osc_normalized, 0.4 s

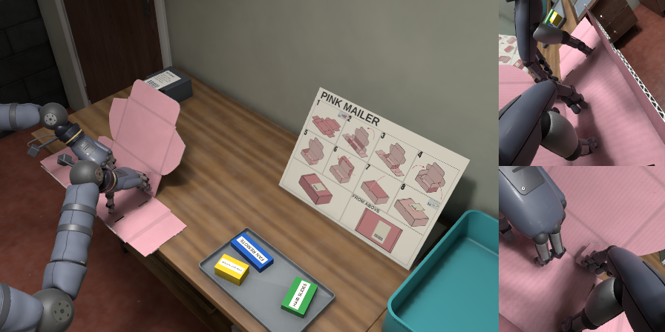R 619 -72 812, 4 11 -99, 99 15 5, 90, tips 15 -6 124, 21 100 126, 4 99 125, -12 100 122, -28 99 105. L 629 42 799, 22 -1 -98, -8 100 -3, 46, tips 15 -16 124, 24 -78 125, 6 -77 125, -10 -40 66, -22 -39 60. Base. Camera 160 -929 1750, 55 49 -67, 66 -75 0

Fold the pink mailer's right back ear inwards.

[-0.096, -0.103, 0.267, -0.008, 0.047, -0.003, -0.89, 0.000, 0.000, 0.000, 0.000, 0.000, 0.000, 0.000, 0.000, 0.000, 0.000, 0.000, 0.000, 0.000, 0.000, 0.000, 0.000, 0.000, 0.000, 0.000, 0.000, 0.000, -0.04, 0.000, 0.000, 0.000, 0.000, 0.000, 0.000, 0.000, 0.000, 0.000, 0.000, 0.000, 0.000, 0.000, 0.000, 0.000, 0.000, 0.000, 0.000]
